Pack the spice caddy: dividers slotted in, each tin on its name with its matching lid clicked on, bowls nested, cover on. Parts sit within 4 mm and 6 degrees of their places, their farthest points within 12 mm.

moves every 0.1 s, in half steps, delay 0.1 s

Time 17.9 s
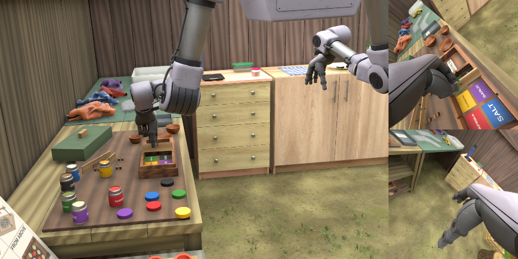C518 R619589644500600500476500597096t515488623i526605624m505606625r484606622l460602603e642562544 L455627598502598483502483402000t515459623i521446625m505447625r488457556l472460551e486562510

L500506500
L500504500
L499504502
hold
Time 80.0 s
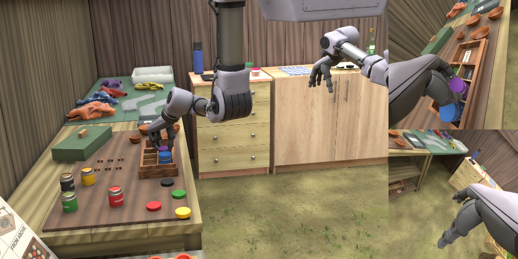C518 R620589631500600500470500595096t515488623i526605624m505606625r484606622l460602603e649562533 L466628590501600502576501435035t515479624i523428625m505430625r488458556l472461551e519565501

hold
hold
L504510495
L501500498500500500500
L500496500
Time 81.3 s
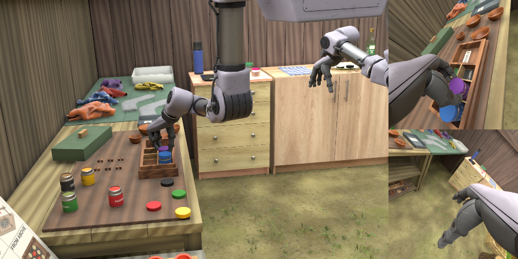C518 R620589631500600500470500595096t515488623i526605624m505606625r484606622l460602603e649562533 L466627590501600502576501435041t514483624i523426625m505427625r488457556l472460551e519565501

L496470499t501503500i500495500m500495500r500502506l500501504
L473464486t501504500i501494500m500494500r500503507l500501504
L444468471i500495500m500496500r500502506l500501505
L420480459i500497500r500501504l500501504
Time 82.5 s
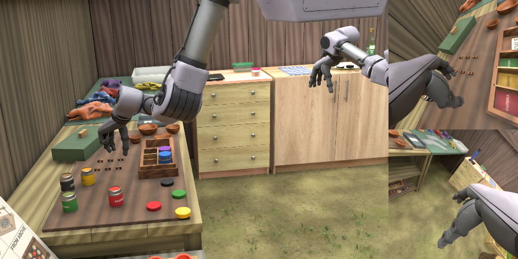C518 R620589631500600500470500595096t515488623i526605624m505606625r484606622l460602603e649562533 L422621569501600501576500435055t515488624i524419625m505418625r489460566l473462559e481556483

L408502451
L408502453
L408502453
L410504454
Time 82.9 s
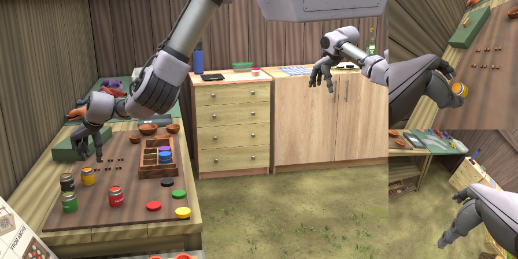C518 R620589631500600500470500595096t515488623i526605624m505606625r484606622l460602603e649562533 L402621559501600501576500435055t515488624i524419625m505418625r489460566l473462559e469548482

L417506456
L445516473
L473524486
L493520496
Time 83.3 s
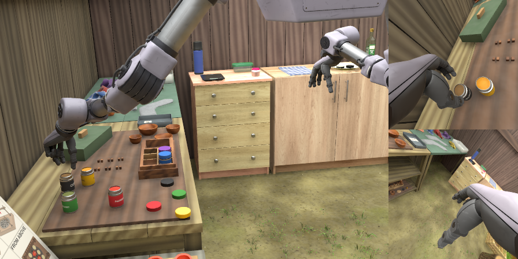C518 R620589631500600500470500595096t515488623i526605624m505606625r484606622l460602603e649562533 L387624552501600501576500435055t515488624i524419625m505418625r489460566l473462559e464545488

hold
L498500499498500501500
L500500500
hold
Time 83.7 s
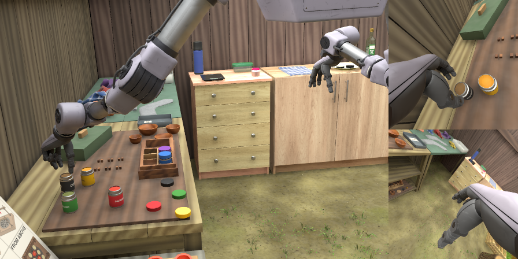C518 R620589631500600500470500595096t515488623i526605624m505606625r484606622l460602603e649562533 L386625551500600500576500435055t515488624i524419625m505418625r489460566l473462559e464546489

hold
L500510500
L501522502
L503530503
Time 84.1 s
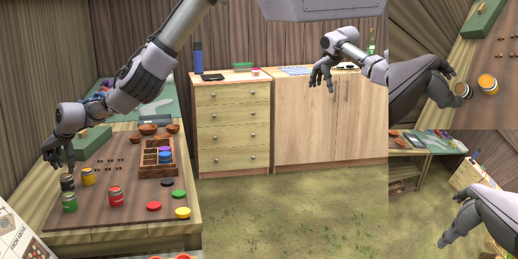C518 R620589631500600500470500595096t515488623i526605624m505606625r484606622l460602603e649562533 L386627551500600500576500435055t515488624i524419625m505418625r489460566l473462559e465546491

L501530502
L500528500
L498524499t500498500i500502500m500501500
L500516500t500494500i500505500m500505500
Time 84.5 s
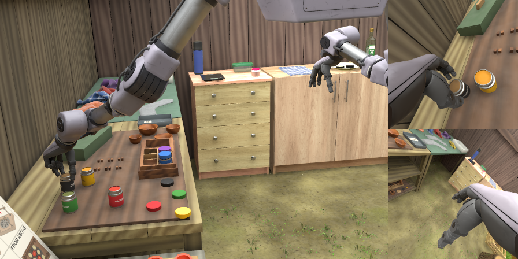C518 R620589631500600500470500595096t515488623i526605624m505606625r484606622l460602603e649562533 L387633552500600500576500435055t515488624i524419625m505418625r489460566l473462559e466547497

L500508500t500491500i499508500m500508500
Lt500489500i499510500m500510500
Lt500489500i499511500m500511500
Lt500502500i500501500m500499500
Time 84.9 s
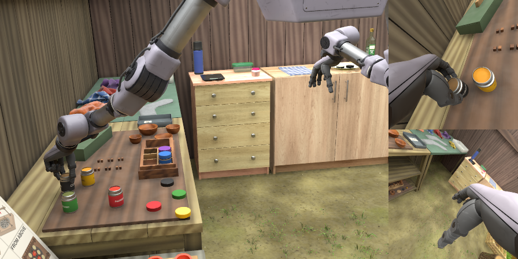C518 R620589631500600500470500595096t515488623i526605624m505606625r484606622l460602603e649562533 L387635552500600500576500435039t515480624i523427626m505427625r489460566l473462559e466547498

Lt501485497i499507498m500505498r500500499l500500499
Lt503468490i499514496m500513495r500500497l500500497
Lt504458483i498521493m500520492
L500496500r500500497
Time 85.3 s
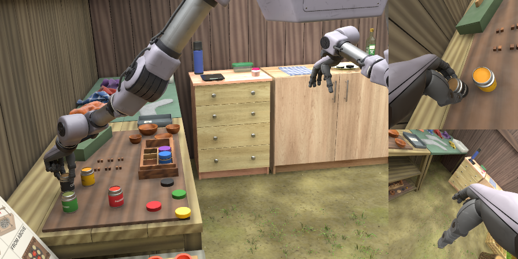C518 R620589631500600500470500595096t515488623i526605624m505606625r484606622l460602603e649562533 L387635551500600500576500435036t515478624i523428625m505427625r489460564l473462557e466547498

L500484500t505459483i498524493m500522492r500500497l500500498
L500466500l500500498
L499438502t506459483r500500497l500500498
L505416506t506460484i498523493l500499498
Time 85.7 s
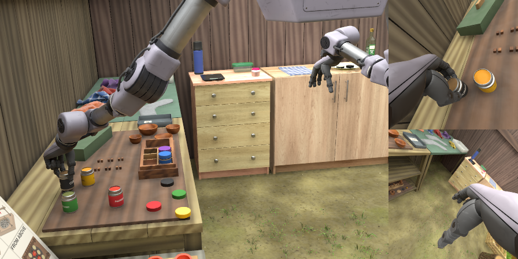C518 R620589631500600500470500595096t515488623i526605624m505606625r484606622l460602603e649562533 L387630552500600500576500435035t514478624i523429626m505428625r489460561l473462555e465547491

L524412518t506462485i498522493m500520492r500499497l500499498
L548428533t506464487i498521494m500519493l500499498
L571458549t505465487i498520494r500499498l500499498
L581484558t505466488i498519495m500518494r500499499
